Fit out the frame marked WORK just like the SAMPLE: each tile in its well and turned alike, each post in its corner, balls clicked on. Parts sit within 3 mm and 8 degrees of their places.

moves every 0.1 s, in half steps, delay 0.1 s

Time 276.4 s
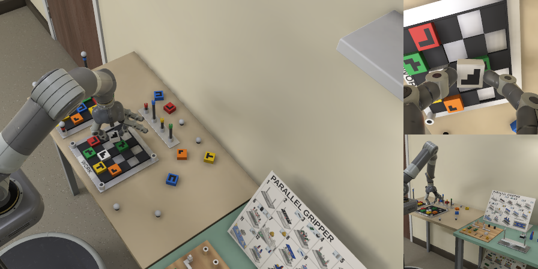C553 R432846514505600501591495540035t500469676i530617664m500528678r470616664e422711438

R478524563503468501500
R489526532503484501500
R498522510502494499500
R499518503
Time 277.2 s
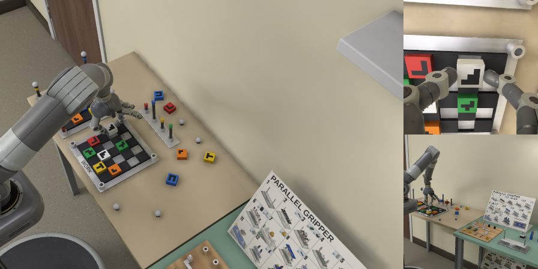C553 R428854526504600503580495560035t500469676i530617664m500528678r470616664e428720450

R503504496505500502500
R502508495510500502500
R504512494516500501500
R500516496518500500500
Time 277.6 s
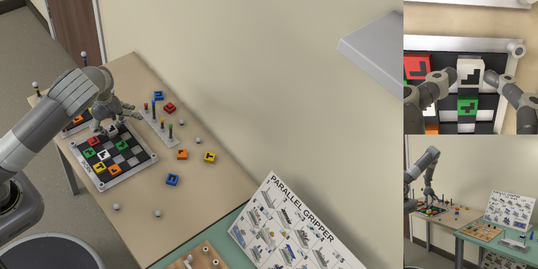C553 R428855526503600508580493559035t500469676i530617664m500528678r470616664e429720448

R499516498513500500500
R501512502
R501508502
hold
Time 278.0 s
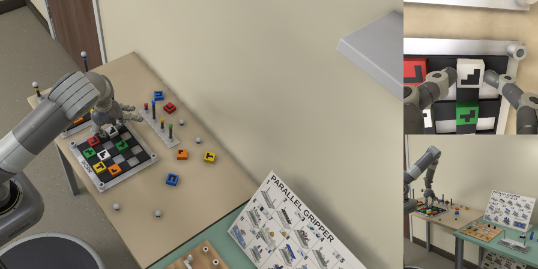C553 R428858526503599515580488559035t500469676i530617664m500528678r470616664e430720445

R499500494498500501500
R498502492494500501500t500502500i500502499m500497500r500500501
R499504498487500500500t500501500i500501499m500499500r500500501
R500504504480500501500t500499500i500499500m500501500r500499500
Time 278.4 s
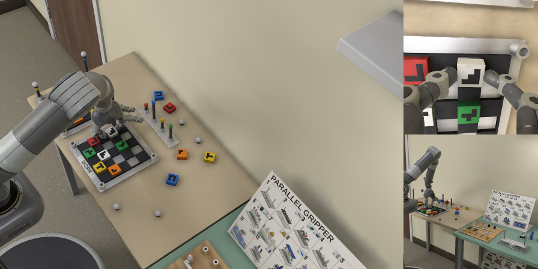C553 R428858525503599514580490559035t500469676i530617663m500528678r470617664e430720446

Rt500497500i500500501m500501499
R500500500496500500500t500496500m500503500r500498501
Rt500494500m500504500r500503497
Rt500495500i500503498m500505500r500509493
